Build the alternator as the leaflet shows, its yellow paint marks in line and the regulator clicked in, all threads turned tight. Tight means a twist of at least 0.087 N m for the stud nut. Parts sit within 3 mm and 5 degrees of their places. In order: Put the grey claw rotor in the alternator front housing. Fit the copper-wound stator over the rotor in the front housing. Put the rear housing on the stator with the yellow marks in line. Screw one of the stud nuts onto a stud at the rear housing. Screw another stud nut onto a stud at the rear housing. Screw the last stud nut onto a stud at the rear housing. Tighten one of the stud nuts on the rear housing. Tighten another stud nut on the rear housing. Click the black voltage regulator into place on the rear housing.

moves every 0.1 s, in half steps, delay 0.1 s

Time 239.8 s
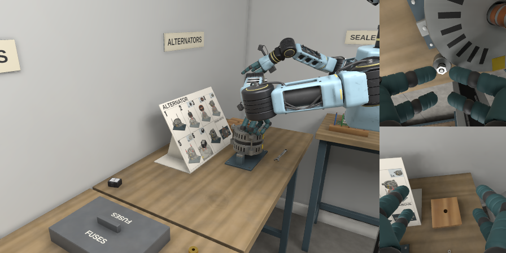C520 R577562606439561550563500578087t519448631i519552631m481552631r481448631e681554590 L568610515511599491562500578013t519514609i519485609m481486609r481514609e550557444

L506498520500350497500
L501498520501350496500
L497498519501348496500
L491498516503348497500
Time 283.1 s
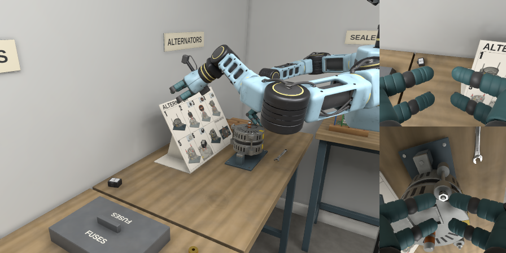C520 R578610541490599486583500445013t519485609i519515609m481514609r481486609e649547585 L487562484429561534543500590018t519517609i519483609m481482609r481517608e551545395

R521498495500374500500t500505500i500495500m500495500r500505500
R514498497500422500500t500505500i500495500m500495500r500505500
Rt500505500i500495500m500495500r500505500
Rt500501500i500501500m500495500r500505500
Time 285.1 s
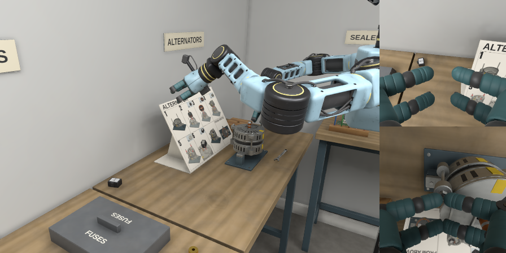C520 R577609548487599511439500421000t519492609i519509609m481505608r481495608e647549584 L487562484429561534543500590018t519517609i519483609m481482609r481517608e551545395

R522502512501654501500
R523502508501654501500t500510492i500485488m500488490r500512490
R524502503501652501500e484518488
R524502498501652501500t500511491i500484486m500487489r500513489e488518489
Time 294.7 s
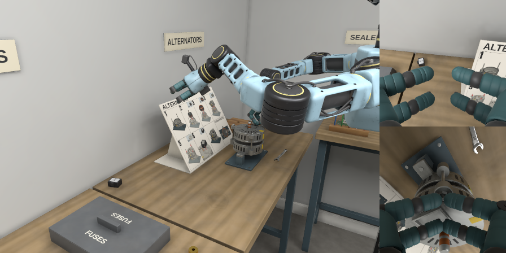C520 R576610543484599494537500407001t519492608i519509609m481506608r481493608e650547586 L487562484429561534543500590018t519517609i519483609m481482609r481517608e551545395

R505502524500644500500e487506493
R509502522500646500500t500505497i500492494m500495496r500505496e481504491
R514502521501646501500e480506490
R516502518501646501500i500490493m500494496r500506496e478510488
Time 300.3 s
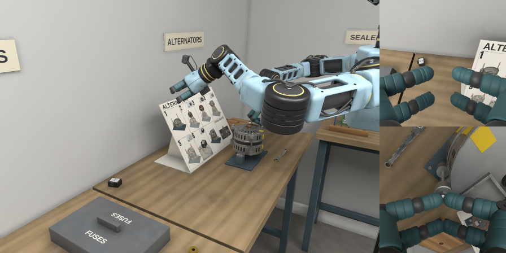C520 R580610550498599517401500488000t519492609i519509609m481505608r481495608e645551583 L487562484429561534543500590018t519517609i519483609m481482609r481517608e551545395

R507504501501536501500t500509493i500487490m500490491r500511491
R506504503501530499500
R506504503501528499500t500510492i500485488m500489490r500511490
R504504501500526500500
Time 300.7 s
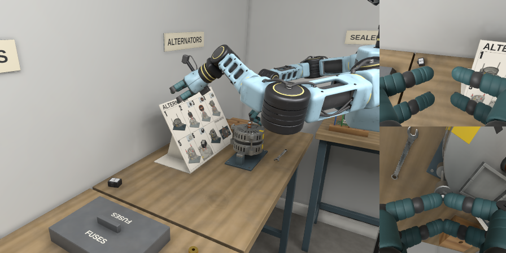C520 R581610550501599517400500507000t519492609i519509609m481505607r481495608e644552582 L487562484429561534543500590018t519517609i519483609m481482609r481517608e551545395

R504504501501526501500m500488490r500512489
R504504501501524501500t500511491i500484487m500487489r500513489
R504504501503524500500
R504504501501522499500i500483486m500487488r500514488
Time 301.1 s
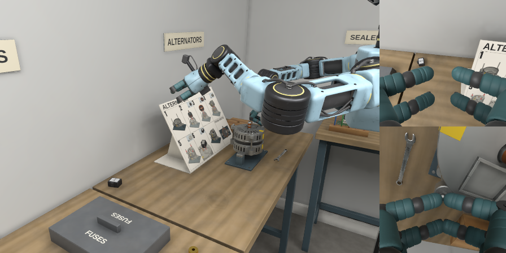C520 R581610550503599517402500520000t519492609i519509609m481505607r481495608e644552582 L487562484429561534543500590018t519517609i519483609m481482609r481517608e551545395

R504504501500522500500
R504504501500520500500t500512490i500482485m500486487r500514487
R504504501501520501500i500482484m500485486r500515486
R504504501503520500500
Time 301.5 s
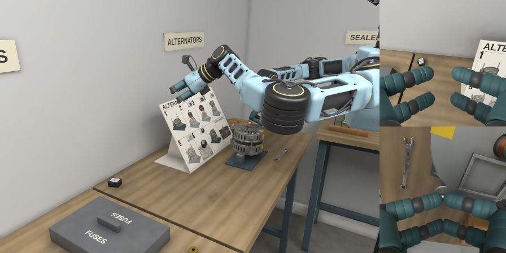C520 R582610550505599516405500531000t519492609i519509609m481505607r481495607e644553582 L487562484429561534543500590018t519517609i519483609m481482609r481517608e551545395

R504504501501518501500t500513489i500481483m500484485r500516485
R504504501500518500500
R504504501500516500500t500514488i500480481m500484484r500516484
R504504501501516499500
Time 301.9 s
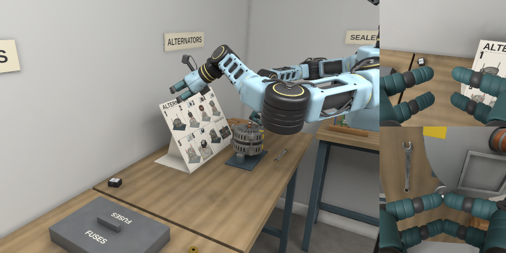C520 R582610549506599516408500539000t519492609i519509609m481505607r481495607e644553581 L487562484429561534543500590018t519517609i519483609m481482609r481517608e551545395

R503504500501512499500t500514487i500479480m500483483r500517482
hold
R501504501i500479479m500482482
Rt500515486i500478478m500482481r500518481
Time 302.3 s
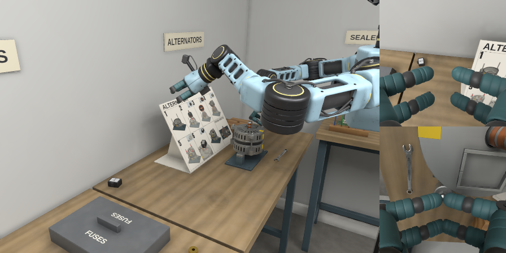C520 R583610549508599515410500544000t519492609i519509609m481505607r481496607e644554581 L487562484429561534543500590018t519517609i519483609m481482609r481517608e551545395

R501504501501502501500
Rt500516485i500478477m500482480r500519480
hold
Ri500477476m500481480r500519479
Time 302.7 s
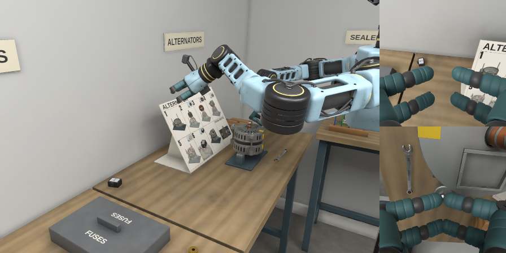C520 R583610549507599515410500544000t519492609i519509609m481505607r481496607e644554581 L487562484429561534543500590018t519517609i519483609m481482609r481517608e551545395

R501504501501506499500
R506504500501524499500
R507504498501544499500e493500496
R508504497503558500500
R510504495501564501500
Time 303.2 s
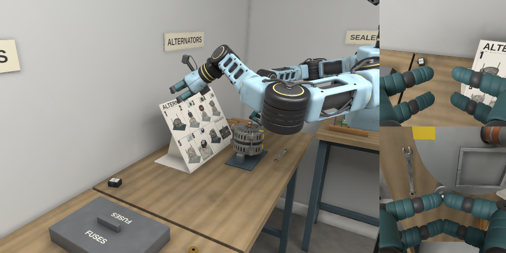C520 R583610549510599514418500557000t519492609i519509609m481505607r481496607e643554581 L487562484429561534543500590018t519517609i519483609m481482609r481517608e551545395

R508504494500566500500
R508504494500562500500
R506504497501544499500
hold
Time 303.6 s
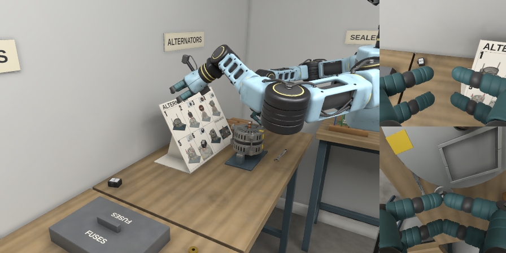C520 R584610548514599509443500582000t519492609i519509609m481505607r481496607e643555581 L487562484429561534543500590018t519517609i519483609m481482609r481517608e551545395

hold
hold
Rt500515485i500478477r500519480
R501502501t500508494i500488491m500490492r500510492
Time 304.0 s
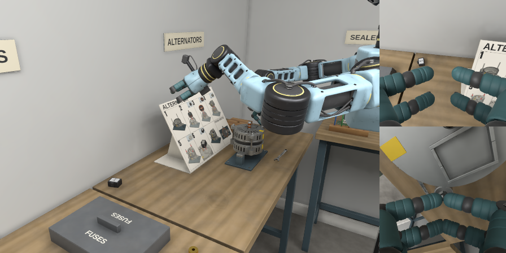C520 R585610547515599509447500585000t519492609i519509609m481505607r481496607e643556580 L487562484429561534543500590018t519517609i519483609m481482609r481517608e551545395

R501500501t500499500i500501500m500501500r500499500
Rt500497500i500503500m500502500r500498500
R501496501t500495500i500505500m500504499r500496499
R503486500t500490500i500510500m500509500r500490500
R503472500500498503500t500496500i500502500m500504500r500496500
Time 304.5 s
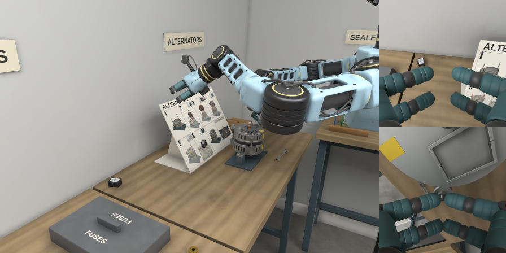C520 R584610548515598509448500585007t519488609i519512609m481508607r481492608e643555580 L487562484429561534543500590018t519517609i519483609m481482609r481517608e551545395

R497450500497488506500i500501500m500504501r500496501
R489434500495474512500m500502501r500498501
R473436500495446523500
R459448500494420533500
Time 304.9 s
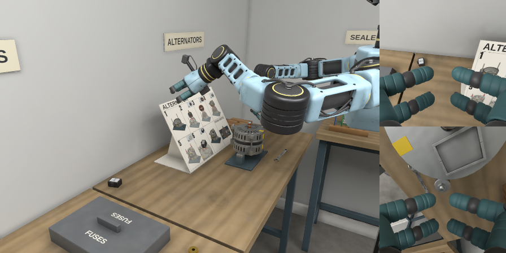C520 R584603548511599509443499582013t519485609i519514609m481513608r481487608e643553581 L487562484429561534543500590018t519517609i519483609m481482609r481517608e551545395

R448462498497400536500e518480513
R441472500503390532500e509480508
R438482500509386522500
R435490500515384514500
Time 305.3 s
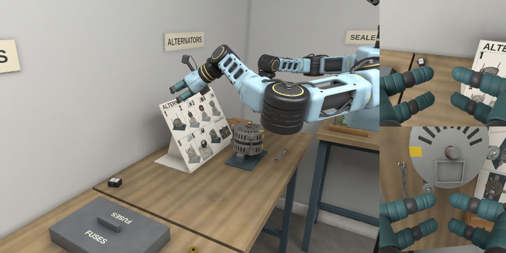C520 R573595547486599506407485535013t519486609i519514609m481514609r481486609e646549583 L487562484429561534543500590018t519517609i519483609m481482609r481517608e551545395

R432498500520382505500
R431504499523382499500
R432510497522382496500
R433514499522384493500e446488464
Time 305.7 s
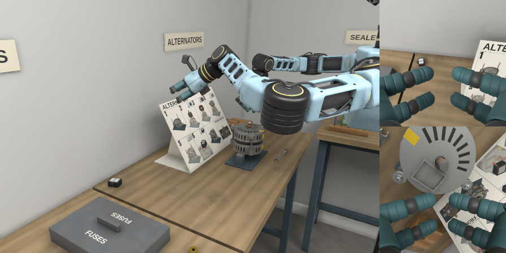C520 R561595547480598505408483466013t519486609i519514609m481514609r481486609e639547580 L487562484429561534543500590018t519517609i519483609m481482609r481517608e551545395

R436520498522388493500e450490462
R441524500520396494500e450492460
R449524499517408494500
R457524499513424495500
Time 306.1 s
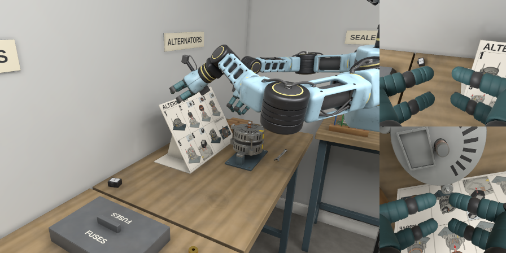C520 R550599547482598504447493415013t519486609i519514609m481514609r481486609e630546573 L487562484429561534543500590018t519517609i519483609m481482609r481517608e551545395

R470520500511442497500
R479516499507460498500
R490508499506476500500
hold
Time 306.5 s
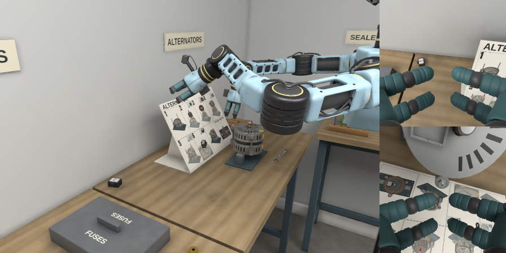C520 R544602547483599504478500403013t519486609i519514609m481514609r481486609e626546569 L487562484429561534543500590018t519517609i519483609m481482609r481517608e551545395

hold
hold
hold
R504508501500498500500
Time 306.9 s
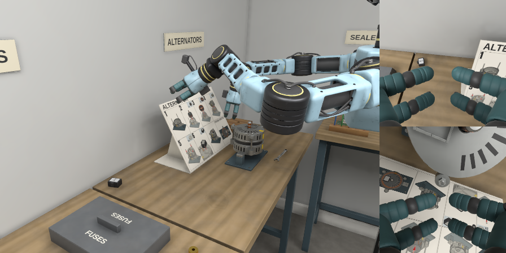C520 R543602547483598504481501402013t519486609i519514609m481514609r481486609e626546569 L487562484429561534543500590018t519517609i519483609m481482609r481517608e551545395

R504516501500496500500
R504524501500494500500
R504526501499492501500
R504526498500490500500
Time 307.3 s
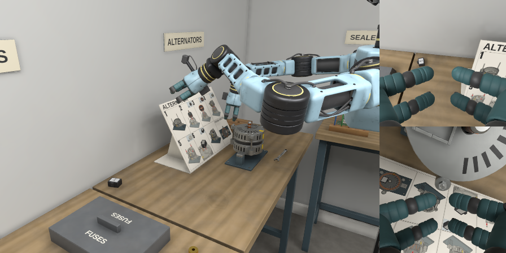C520 R543606547483598503484501401013t519486609i519514609m481514609r481486609e626548569 L487562484429561534543500590018t519517609i519483609m481482609r481517608e551545395

R504524498500492500500
R504520498500492500500
R503514500t500504500i500495500m500495500r500505500
hold
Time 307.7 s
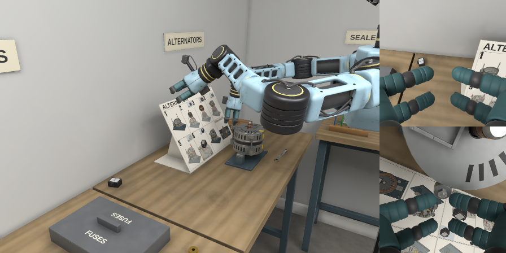C520 R544610547483598503488500401011t519486609i519514609m481513609r481487609e626550568 L487562484429561534543500590018t519517609i519483609m481482609r481517608e551545395

R503504500t500505500r500505500
Rt500505500i500495500m500495500r500505500
Rt500504500i500495500m500495500r500505500
Rt500499500i500500501r500505500
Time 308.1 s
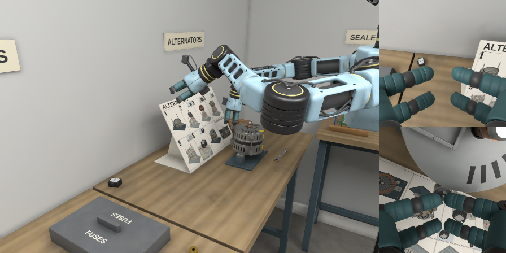C520 R544610547483598502489500401001t519492609i519509609m481507609r481493609e626550568 L487562484429561534543500590018t519517609i519483609m481482609r481517608e551545395

Rt500502498i500496497m500497497r500503497
hold
Rt500504499m500497497r500503497
Ri500496498m500497498
Rt500504498i500495497m500496498r500504497
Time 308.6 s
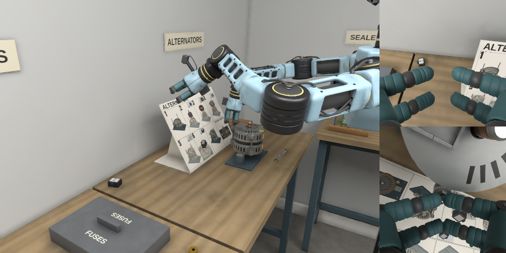C520 R544610547483598502489500401001t519491608i519508609m481506608r481494608e626550568 L487562484429561534543500590018t519517609i519483609m481482609r481517608e551545395

Ri500494496m500496497r500505497
hold
Rt500505497i500492495m500495496r500506496
hold
R504502504500524500500t500506496i500491494m500493495r500507495
R506502511500568500500
R509502517499610501500t500506495i500490493m500492495r500508494e493498490
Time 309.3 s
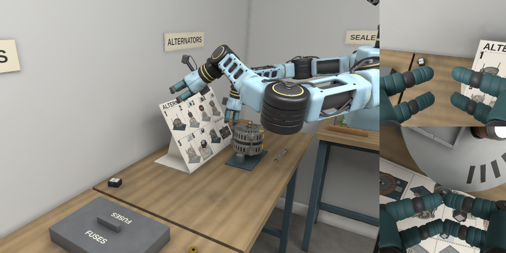C520 R544610547483598503486500401000t519492609i519508609m481506608r481495608e626550568 L487562484429561534543500590018t519517609i519483609m481482609r481517608e551545395

R515502519499632501500e490498488
R518502516501640501500t500507495i500489492m500492494r500509493e485500481
R520502513501642501500t500508494i500488491m500491493e481502477
R523504510501644501500
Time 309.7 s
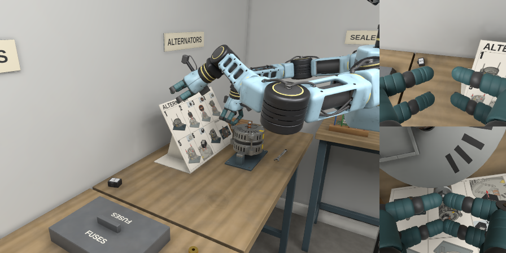C520 R546610550490599514420500440000t519492609i519508609m481506608r481495608e624550566 L487562484429561534543500590018t519517609i519483609m481482609r481517608e551545395

R524504506501644501500i500487490m500490492r500510492
R526504502500644500500
R525504496500644500500t500509493i500486489m500489491r500511491
R521504495500622500500
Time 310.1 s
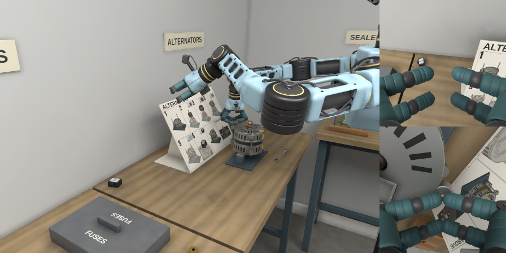C520 R550610551503599517402500520000t519492609i519508609m481505608r481495608e621552562 L487562484429561534543500590018t519517609i519483609m481482609r481517608e551545395

R515504495500586500500t500510492i500485488m500488490r500512490
R511504497500552500500
R507504498501532499500t500511491i500484486m500488489r500513488
R507504498503524500500e493496493
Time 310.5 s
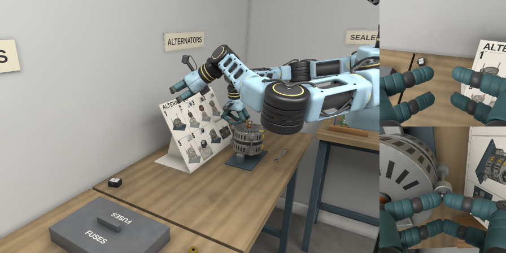C520 R552610550511599513423500563001t519491609i519509609m481505607r481495608e621553560 L487562484429561534543500590018t519517609i519483609m481482609r481517608e551545395

R506504500503522500500t500512490i500483485m500487488r500514487
R506504500500522500500
R506504500500520500500i500482484m500486487
R506504500500520500500t500513489i500482483m500485486r500515486
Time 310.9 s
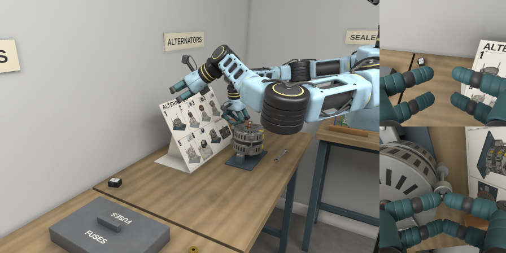C520 R552610550512598513430499571001t519491609i519509609m481505607r481495608e620552560 L487562484429561534543500590018t519517609i519483609m481482609r481517608e551545395

R506504500500518500500
R506504500500518500500t500514488i500481482m500485485r500516485
R506504500500516500500
R506504500501516499500i500480480m500484484r500516483
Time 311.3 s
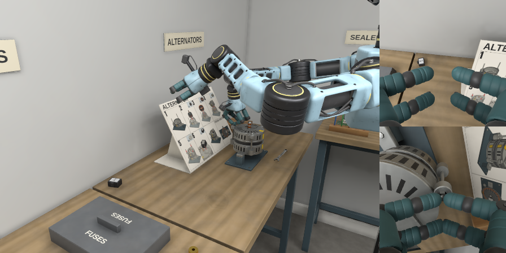C520 R552610549513599511439499579001t519491609i519509609m481505607r481495608e620553560 L487562484429561534543500590018t519517609i519483609m481482609r481517608e551545395

R506504500501514499500
R506504500500512500500t500515486m500483483r500517482
Ri500479479
R504504501
